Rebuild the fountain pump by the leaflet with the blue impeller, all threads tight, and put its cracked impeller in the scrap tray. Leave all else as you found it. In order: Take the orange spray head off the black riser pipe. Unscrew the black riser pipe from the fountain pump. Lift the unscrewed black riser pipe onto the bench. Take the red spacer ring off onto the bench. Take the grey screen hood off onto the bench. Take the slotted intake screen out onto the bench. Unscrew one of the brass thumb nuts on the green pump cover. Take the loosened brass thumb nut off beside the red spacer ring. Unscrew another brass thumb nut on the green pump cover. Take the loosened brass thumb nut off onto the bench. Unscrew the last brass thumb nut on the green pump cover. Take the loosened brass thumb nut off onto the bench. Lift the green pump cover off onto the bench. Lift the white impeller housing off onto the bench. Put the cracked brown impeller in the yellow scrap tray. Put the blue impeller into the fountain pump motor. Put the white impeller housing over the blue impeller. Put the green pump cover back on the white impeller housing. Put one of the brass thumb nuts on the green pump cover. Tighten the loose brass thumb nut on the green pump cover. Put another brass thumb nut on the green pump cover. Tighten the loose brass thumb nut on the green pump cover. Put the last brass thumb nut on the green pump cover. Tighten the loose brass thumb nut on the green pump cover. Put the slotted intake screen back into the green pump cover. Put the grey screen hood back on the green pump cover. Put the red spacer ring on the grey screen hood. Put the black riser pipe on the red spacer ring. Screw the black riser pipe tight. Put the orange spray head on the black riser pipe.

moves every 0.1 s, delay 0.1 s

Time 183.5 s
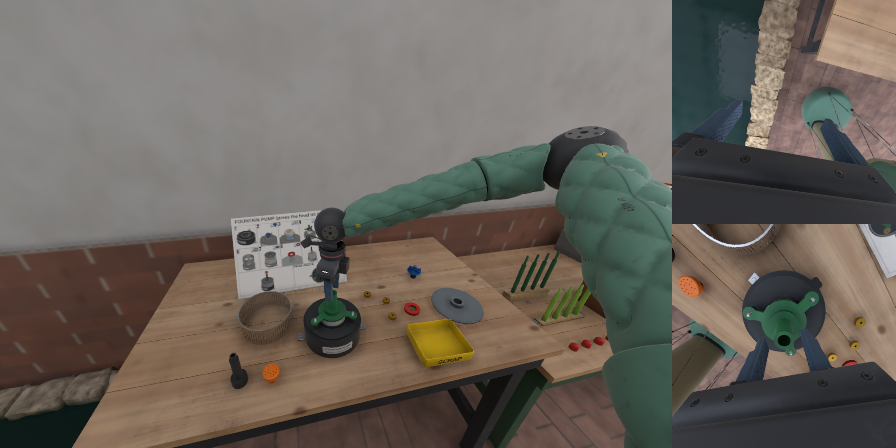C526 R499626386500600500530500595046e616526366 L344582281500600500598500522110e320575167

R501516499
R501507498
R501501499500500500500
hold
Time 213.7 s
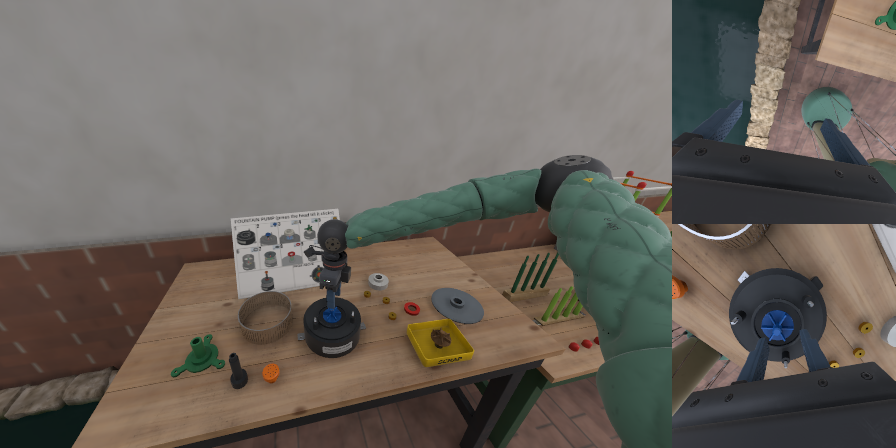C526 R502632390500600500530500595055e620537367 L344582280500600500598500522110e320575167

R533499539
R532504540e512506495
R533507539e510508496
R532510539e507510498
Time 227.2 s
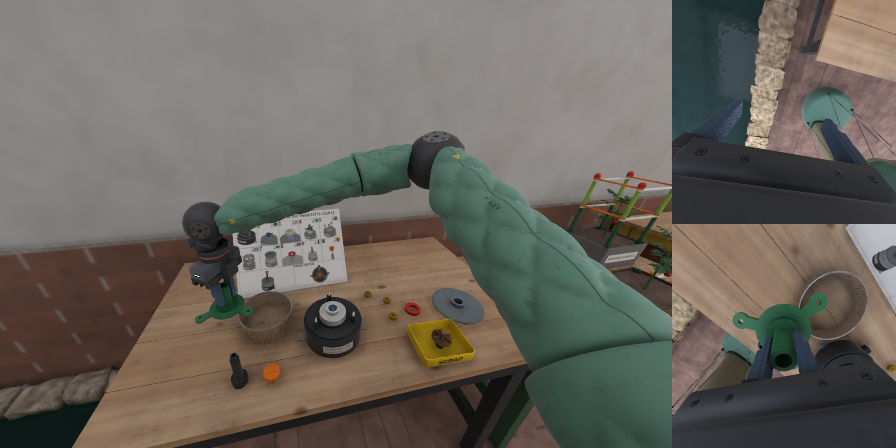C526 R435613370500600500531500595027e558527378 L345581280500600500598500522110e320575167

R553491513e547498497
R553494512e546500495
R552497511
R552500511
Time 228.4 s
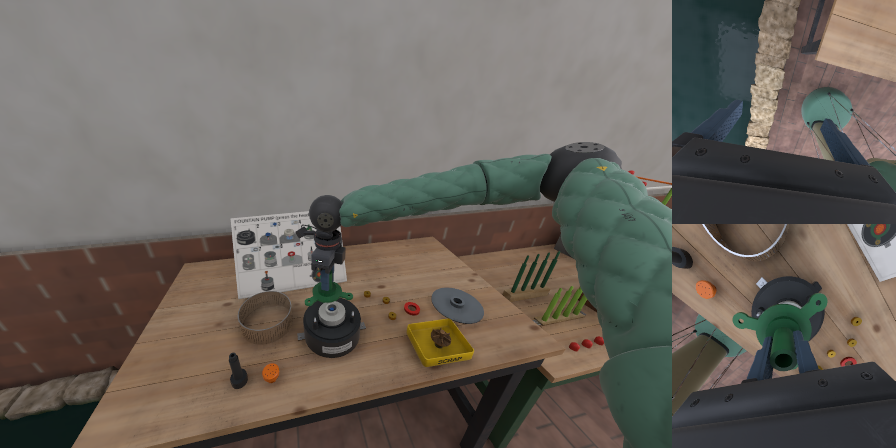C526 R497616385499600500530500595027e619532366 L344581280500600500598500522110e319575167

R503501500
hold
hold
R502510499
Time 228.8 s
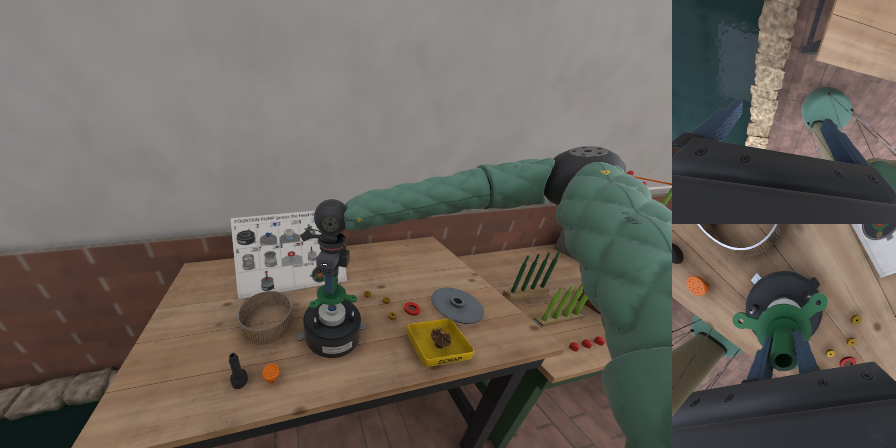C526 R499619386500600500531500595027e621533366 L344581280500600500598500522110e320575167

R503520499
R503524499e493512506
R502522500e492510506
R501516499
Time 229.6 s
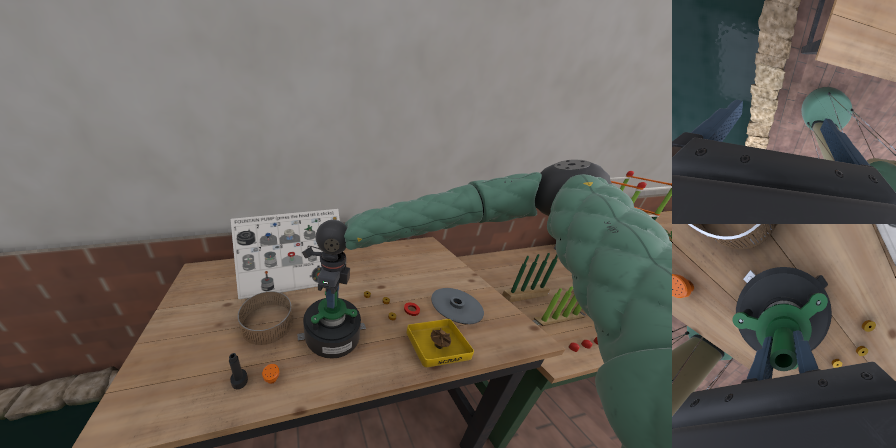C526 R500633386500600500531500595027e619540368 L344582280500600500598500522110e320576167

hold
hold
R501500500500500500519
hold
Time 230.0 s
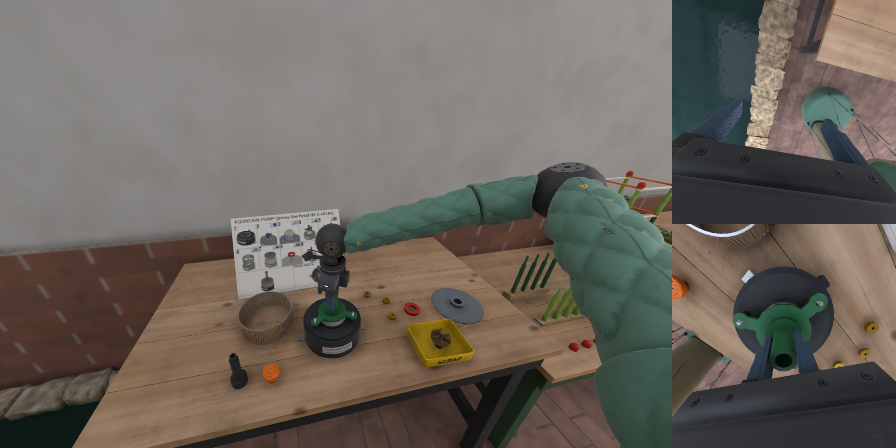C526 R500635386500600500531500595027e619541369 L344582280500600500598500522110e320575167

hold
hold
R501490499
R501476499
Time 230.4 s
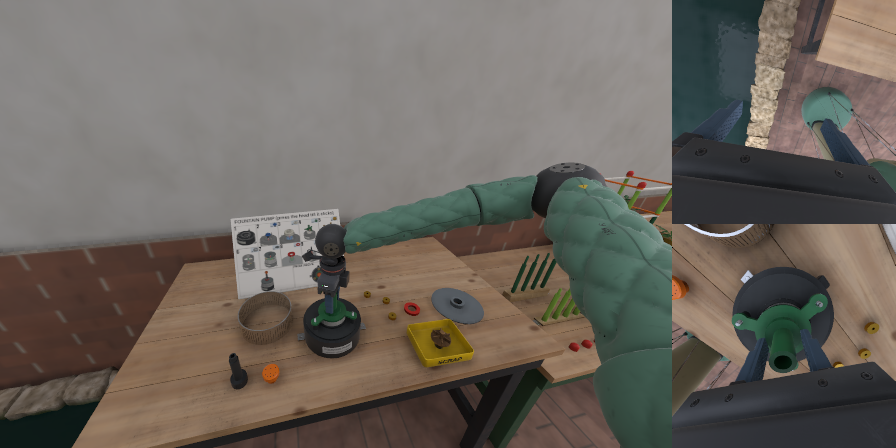C526 R500635386500600500531500595046e619541368 L344582280500600500598500522110e320575167

R503466499500499501500e503485495
R505461501e503483494
R514466508500492500494e510489492
R528481518500482500500e520499489
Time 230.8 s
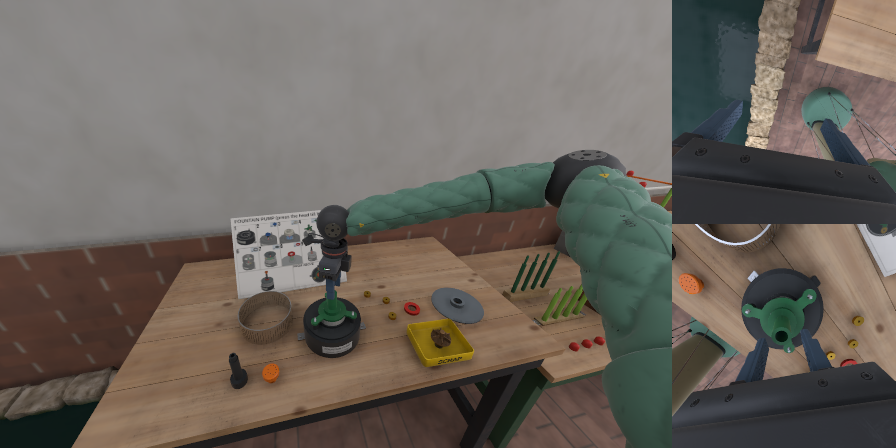C526 R501620387499600500528500596046e622535366 L344581280500600500598500522110e320576167

R540499525499474500500e525510488
R544510528500468500500e526516488
R545518528500465500500e523518489
R543522527500465500500
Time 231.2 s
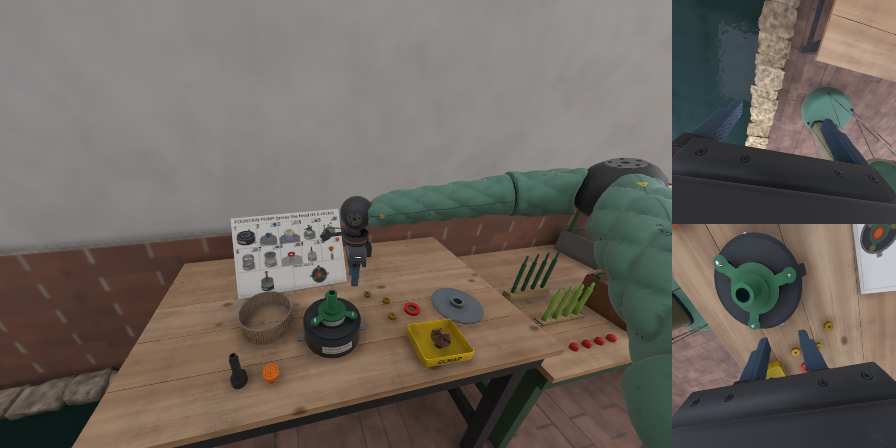C526 R517621398499600500487500599040e633538360 L344581280500600500598500522110e319575167

R541525525501464500500
R539528524501465500500
R537531523500466500500e510517495
R535536522500465500500e507517497
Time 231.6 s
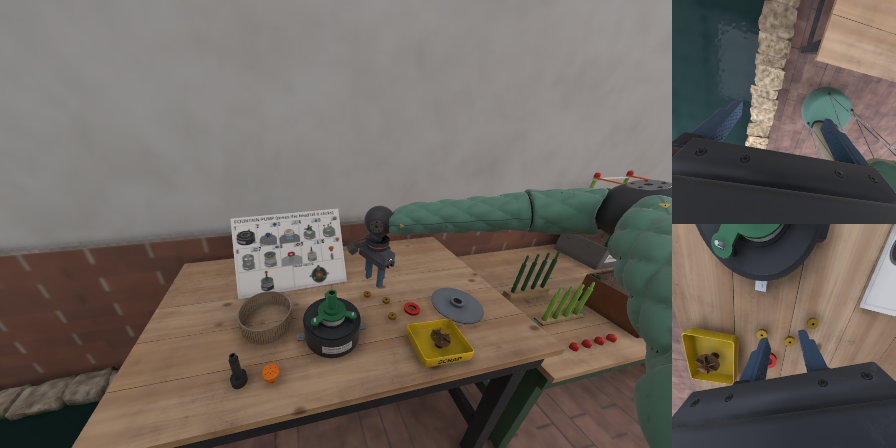C526 R535634409500600499438500578040e643546354 L344581280500600500598500522110e319576167

R530538519501467500500e504518499
R524540514501473500500e500519502
R516533509501482500500e498515503
R509523504501491500500
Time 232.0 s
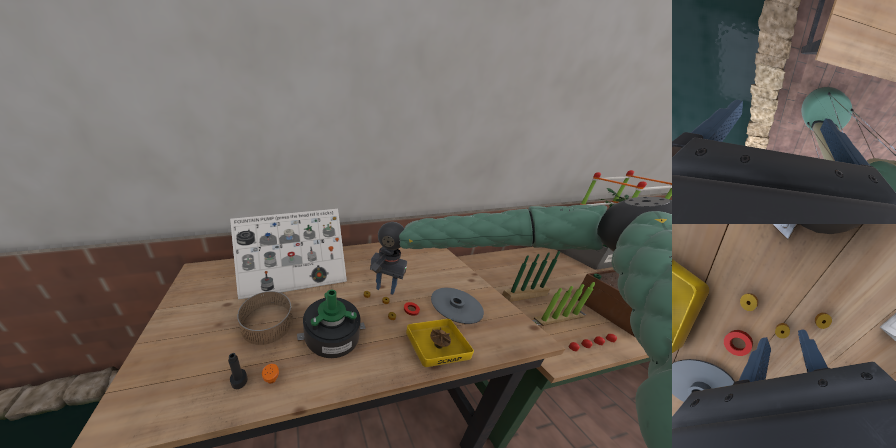C526 R545649417500600499411500546040e647554352 L344582280500600500598500522110e319576167

R503512501
R501503500
R501501499
hold
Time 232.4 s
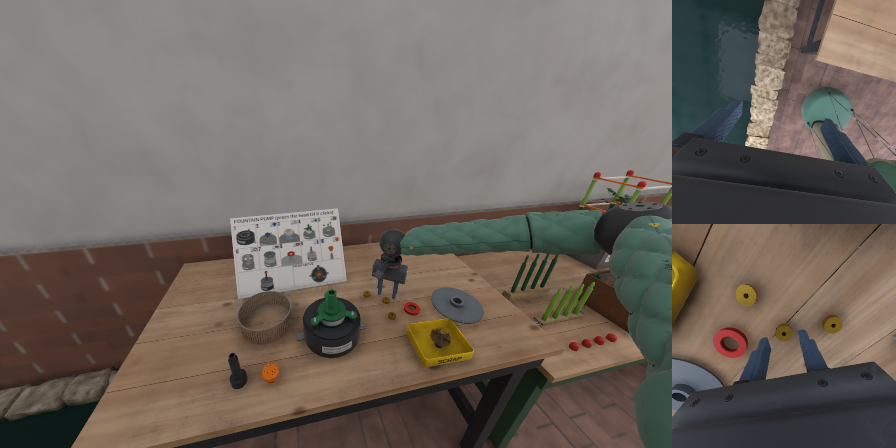C526 R547656418500600500408500539040e647556353 L343581280500600500598500522110e319576167

hold
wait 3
R500498500
hold
R500499499
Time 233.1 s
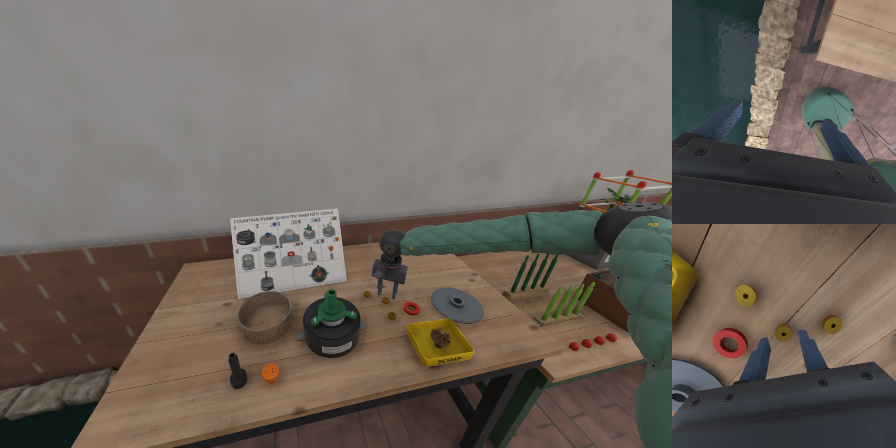C526 R547656418500600500408500539040e646556353 L344581280500600500598500522110e319575167

hold
hold
R501508499
R501515498
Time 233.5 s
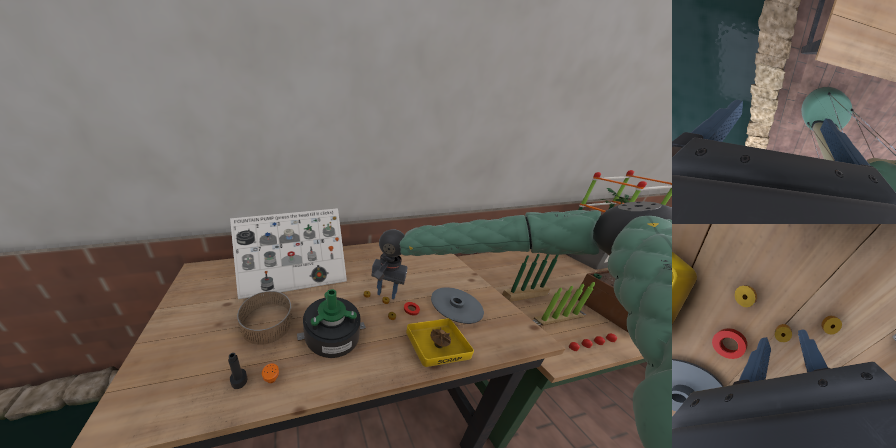C526 R547656418500600500408500539040e646556353 L344581280500600500598500522110e319576167

R501516498
R501512499
R501506499
R501502499
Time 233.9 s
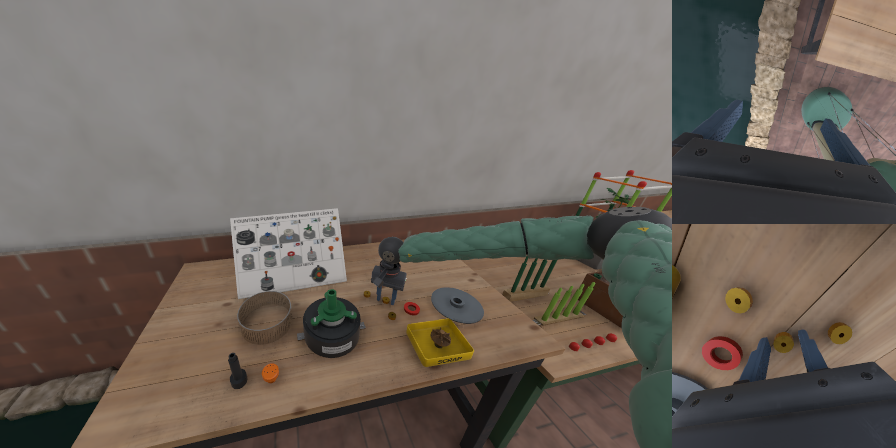C526 R547663418500600500408500539040e645559354 L344581280500600500598500522110e319575167

hold
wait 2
R501499500500500500460
hold
hold
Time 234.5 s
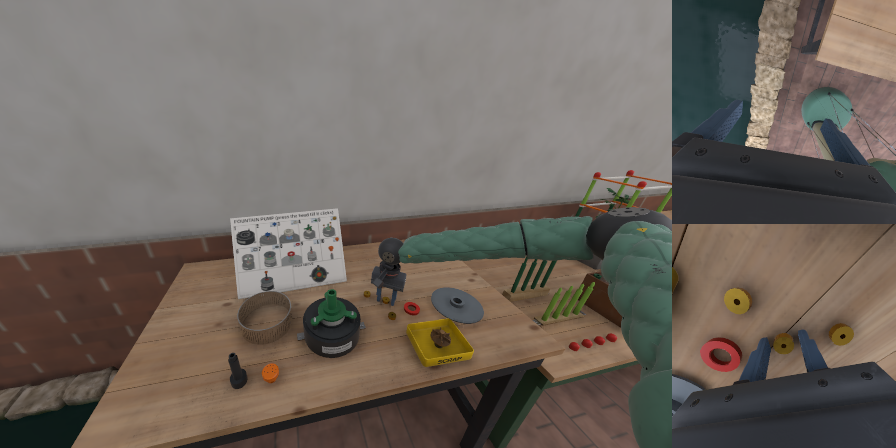C526 R547663418500600500408500539040e645560354 L344581280500600500598500522110e319575167

hold
hold
hold
R499491499500499500500
R497478498500497500500
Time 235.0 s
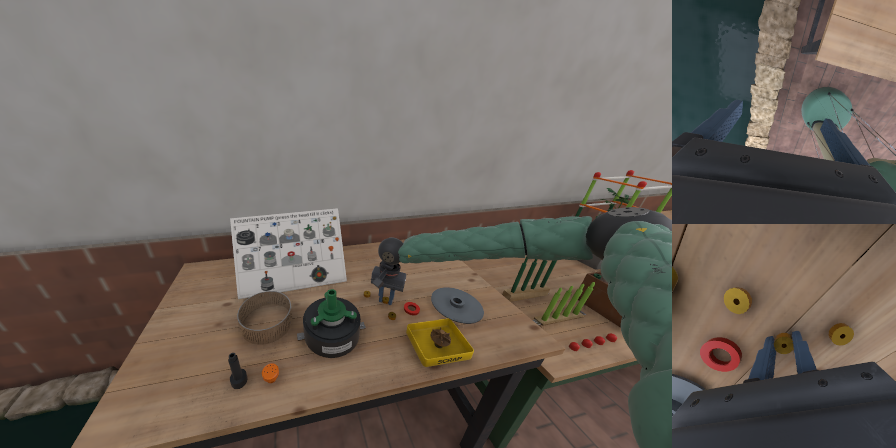C526 R547663418500600500408500539024e645560354 L344581280500600500598500522110e319575167

R490468495500488500500e494487504
R477462492500475500500e487483509
R466462489500465500500e481482513
R461467487500461500500
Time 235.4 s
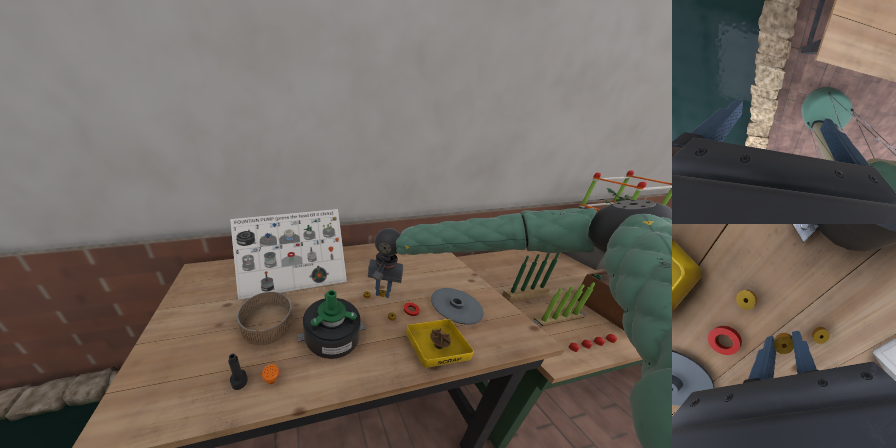C526 R541652416500600500402500520024e644555355 L343582280500600500598500522110e319576166

R459471487500462500500
R456473486499461500500
R456477485499461500500e466489520
R454479484500461500500
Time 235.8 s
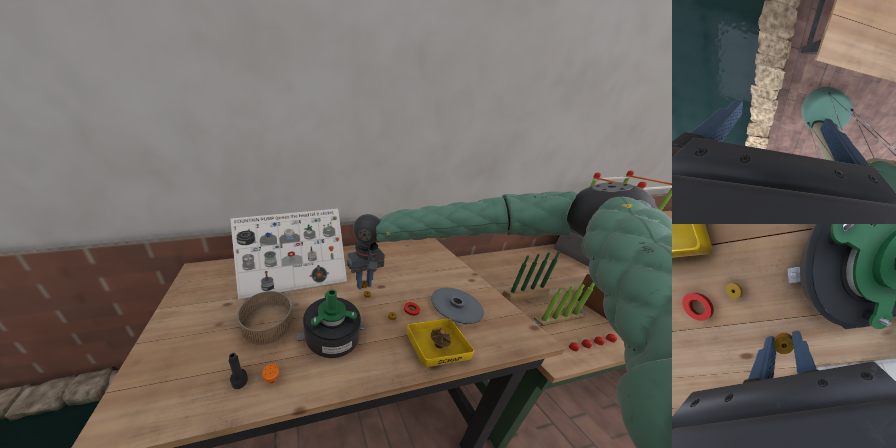C526 R525639411500600500405500468024e634549361 L344582280500600500598500522110e319575167

R453483484501462500500
R455489485500466500500
R463495487500475501500e466499516
R477503492500488501500
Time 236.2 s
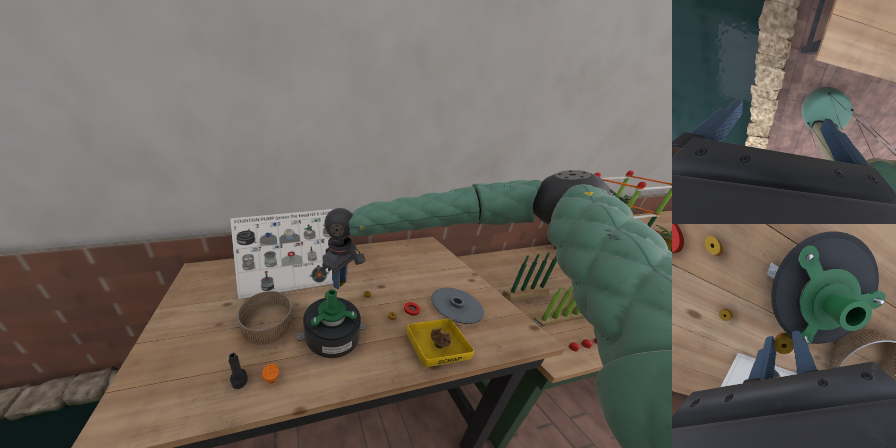C526 R505632404501600500438501421024e620545369 L344581280500600500598500522110e320575167

R490506496
R497503498500499500500
R500500499
R501499499
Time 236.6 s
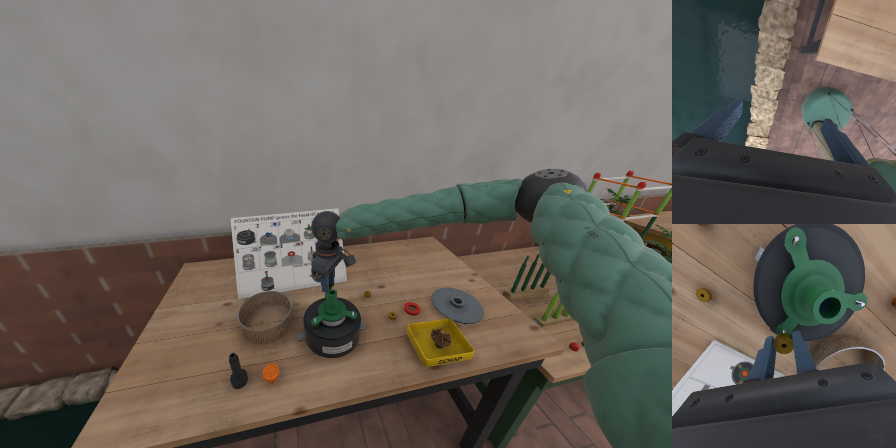C526 R496633401501600500453500412024e614545371 L344581280500600500598500522110e320575167

hold
hold
hold
hold
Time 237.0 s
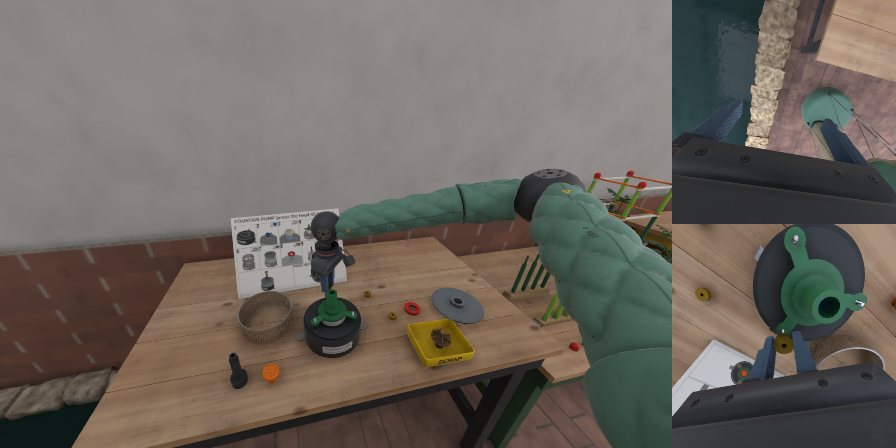C526 R495633401501600500453501412024e614545371 L344581280500600500598500522110e320575167

hold
R502499499
hold
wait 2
R502504499
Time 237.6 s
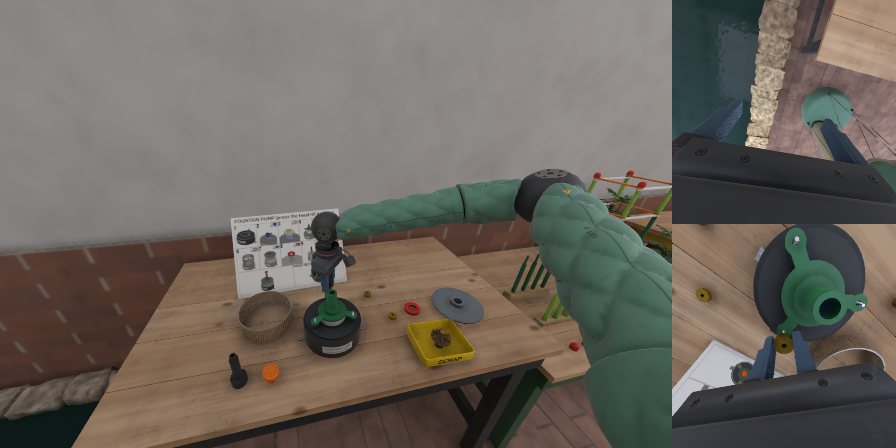C526 R496633401501600500453500412024e614545371 L344581280500600500598500522110e320575167

R502509499
R502511499
R501509499
hold
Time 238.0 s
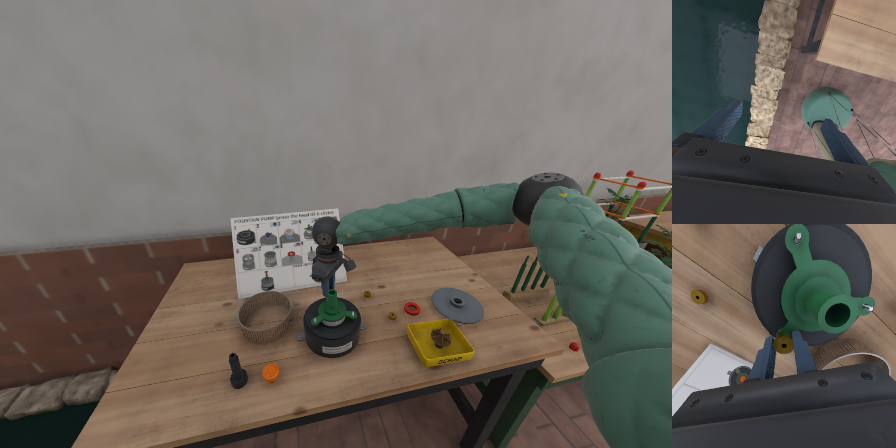C526 R496638401501600500453500412024e614547372 L344581280500600500598500522110e320575167

hold
R501501500500523500500
R501501500500546500500e496500502
R501501500500553500500
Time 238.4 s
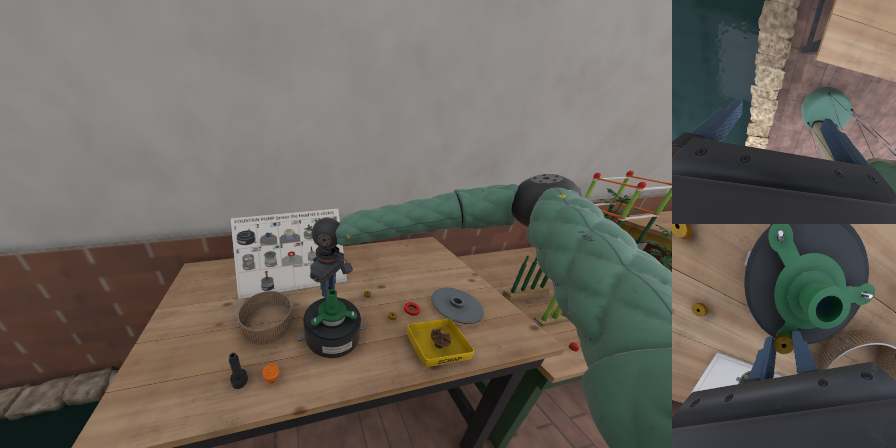C526 R496638401501600500434500425024e614548372 L344581280500600500598500522110e320575167

R501501500500555500500e495499502
R502501500501555500500
R502501500500555500500e495499502
R502501500500556500500
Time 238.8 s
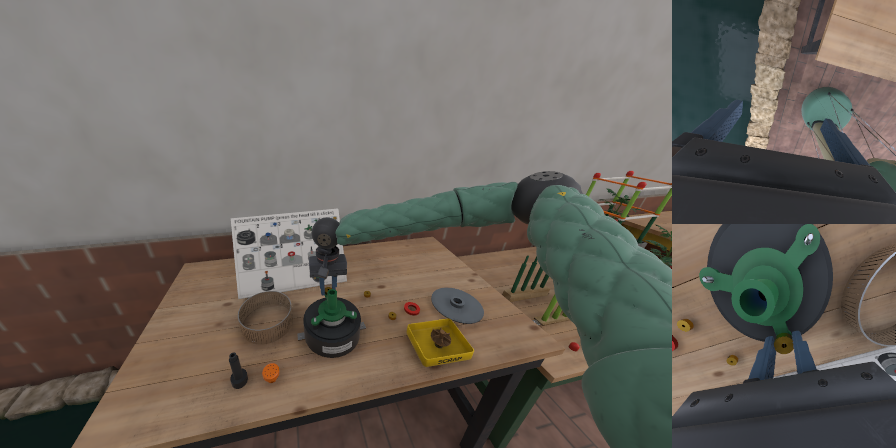C526 R496638401500600499400500498024e613547372 L344581281500600500598500522110e320575167

R502501500501554500500
R502501500500555500500e494498502
R502501500500556500500
R502501500500556500500
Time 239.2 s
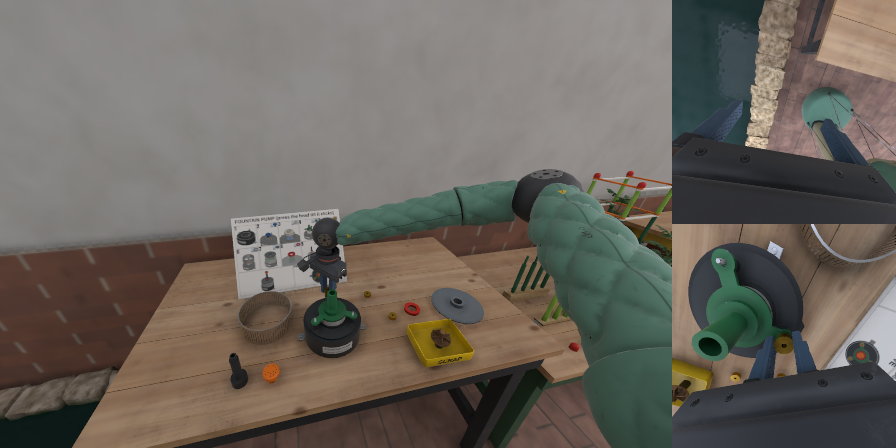C526 R496638401500600499423500564024e613546372 L344582280500600500598500522110e320575167

R502501500500554500500e495500502
R503501499500555500500
R503501499500555499500e495499502
R503501499500555499500
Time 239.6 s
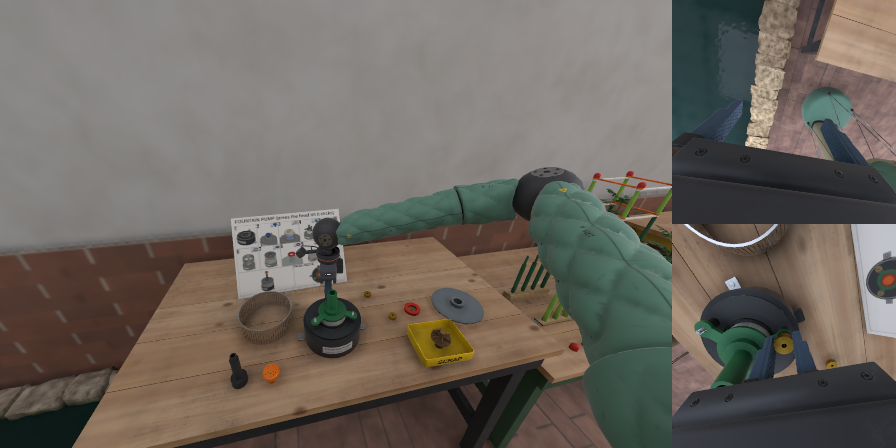C526 R496638402499600500506500600024e613544372 L344582280500600500598500522110e320575167

R502501499500556500500e494497502
R503501499500555500500
R503501499500554500500
R502501499500554500500e494497502
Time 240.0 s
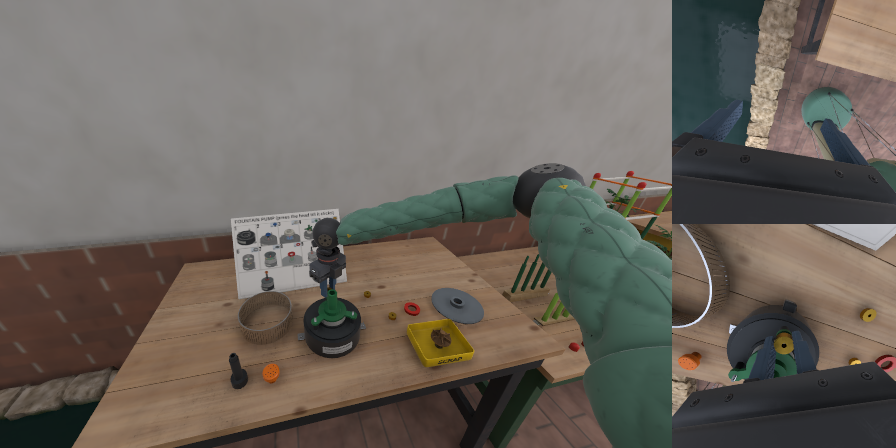C526 R496638402499600500578500562024e613542372 L344582280500600500598500522110e320575167

R502501498500555500500
R502501498500556500500
R502501498499554500500e494497502
R502501498499554500500
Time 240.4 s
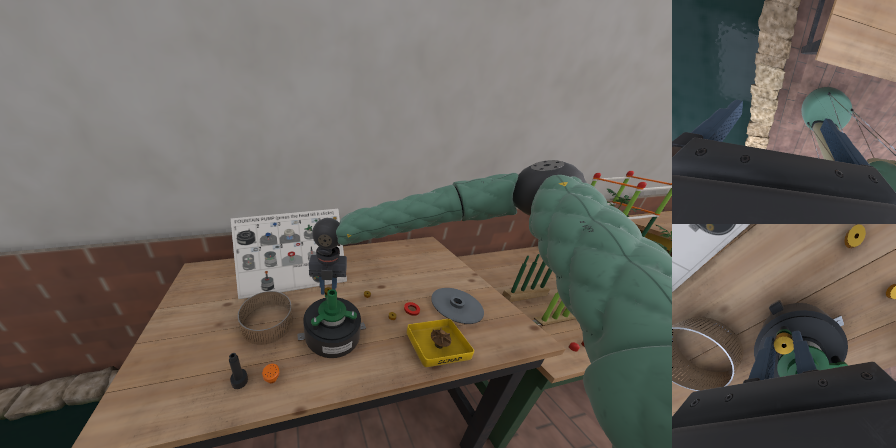C526 R496638402500600501599500484024e612541371 L344581280500600500598500522110e320575167

R502501498500554500500
R502501498500555500500e494497502
R501501499500550500500
R501501499500531500500
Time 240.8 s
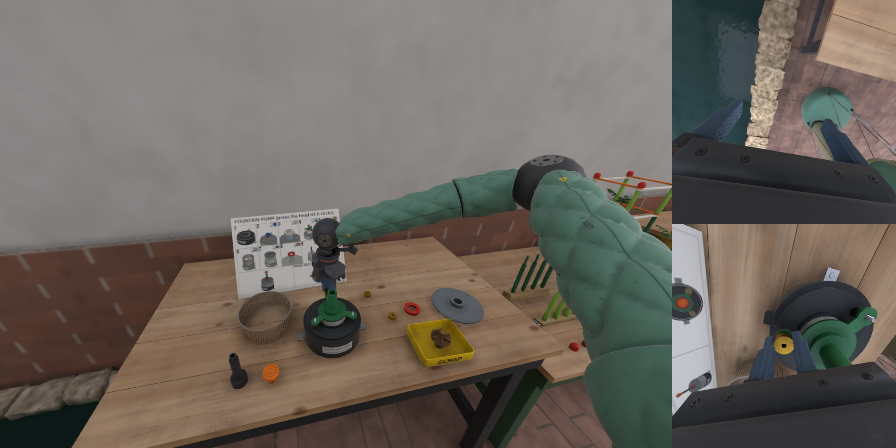C526 R496638402500600501556500417024e611538371 L344581280500600500598500522110e320575167

hold
hold
hold
R501501499500501500512
hold
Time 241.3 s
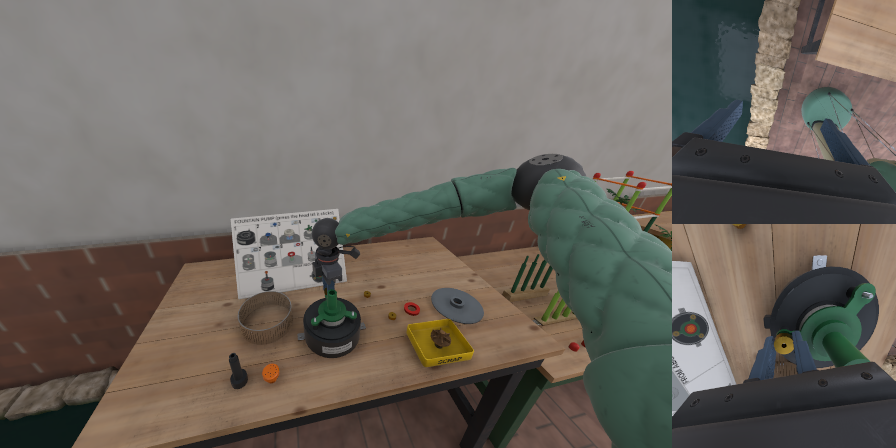C526 R496638402500600501540500408024e610538372 L344582280500600500598500522110e320575167

hold
hold
R501498499500487501500
R502498499500465501500e497505502
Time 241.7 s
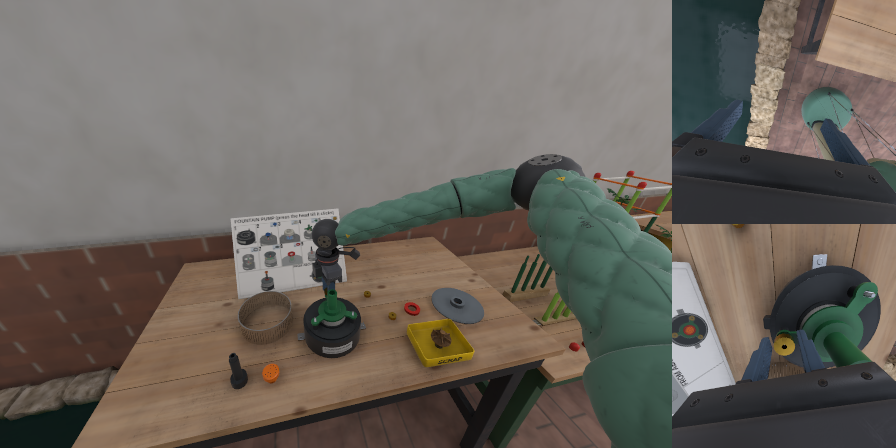C526 R496639401501600500539500408036e610538371 L344582280500600500598500522110e320575167

R502498499500452500500
R501498499500446500500
R501499499500447500500e498506502
R501499499500446500500
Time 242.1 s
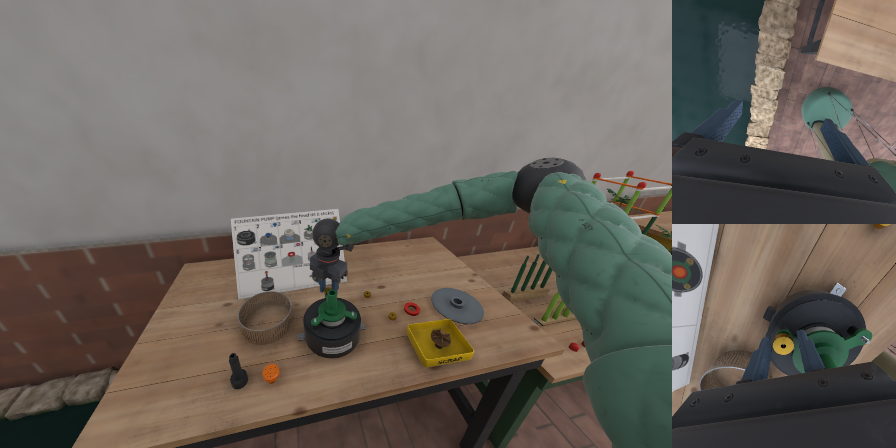C526 R496639401500600500587500451036e611540371 L344582280500600500598500522110e320576167

R500498499500446500500
R501499499500446500500e498505502
R501499500500445500500
R501498499500446500500
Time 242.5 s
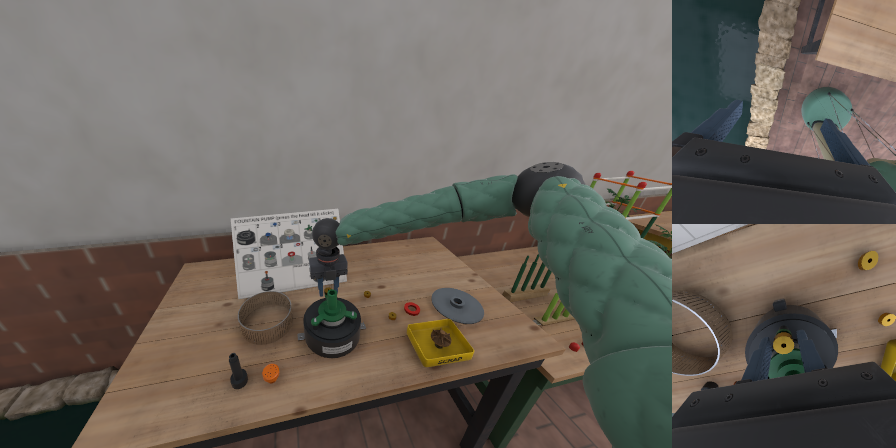C526 R496639401500600500598500521036e612542371 L344582280500600500598500522110e320575167

R501499499500447501500e497505502
R501499499500445501500
R501498500500445500500
R501499499500446500500e498506502
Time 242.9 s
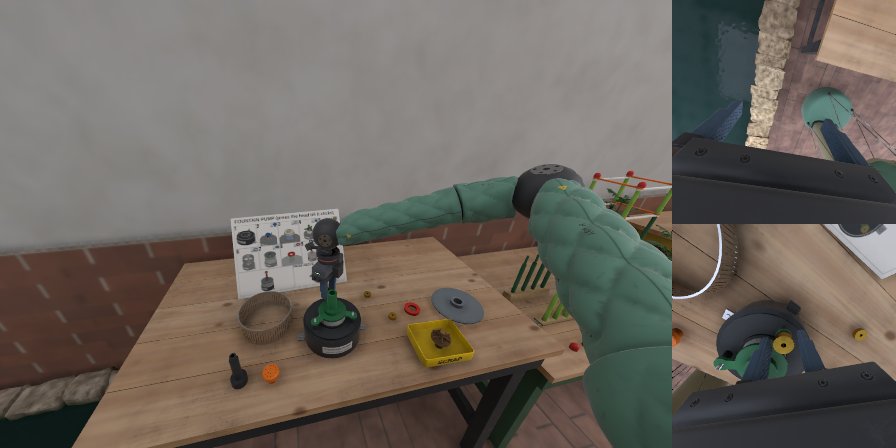C526 R496639401500600500541500591036e613543372 L344582280500600500598500522110e320575167

R501499499500447500500
R501498499500446500500e497504502
R501498499500445501500
R501498500500447501500e496503502
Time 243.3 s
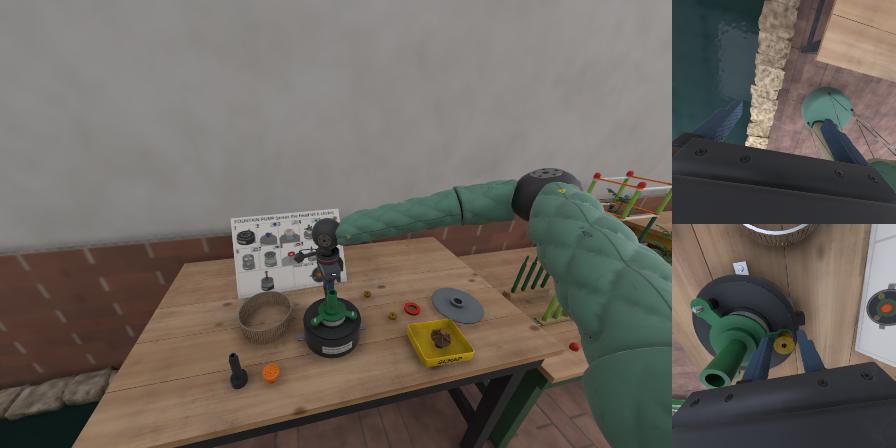C526 R496638401500600500460501592036e613545372 L344581280500600500598500522110e320575167

R502499500500445500500
R501499499500445500500
R501499499500446500500e497504502
R501499499500445500500
